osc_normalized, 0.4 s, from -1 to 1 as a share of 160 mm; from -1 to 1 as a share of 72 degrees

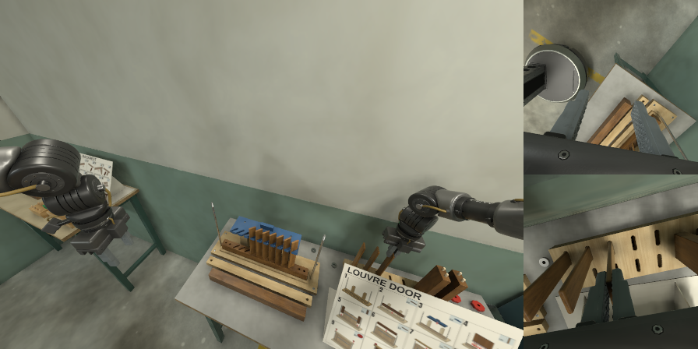R 475 -562 186, 0 0 -100, -46 -89 0, 6. L 460 350 384, 0 0 -100, 100 -9 0, 52. Base. Camera 138 -10 835, 82 -9 -56, -11 -99 0

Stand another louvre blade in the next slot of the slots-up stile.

[-0.017, 0.015, 0.263, 0.000, 0.000, 0.018, 1.00, 0.000, 0.000, 0.000, 0.000, 0.000, 0.000, 0.06, 0.000, 0.000, 0.000]
